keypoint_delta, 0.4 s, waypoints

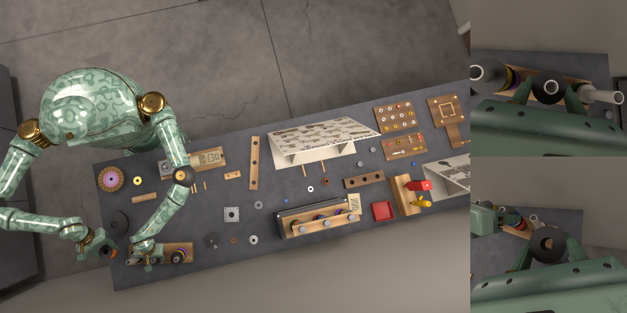R -517 1203 -253, 36 74 -57, -84 0 -54, 57. L -344 1272 -297, 1 85 -52, -100 0 -2, 57. Base. Camera 1405, 1 99 12, 100 -1 0

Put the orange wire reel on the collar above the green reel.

R500500500491499494508499505 L500504502509500499489500498 B500500500
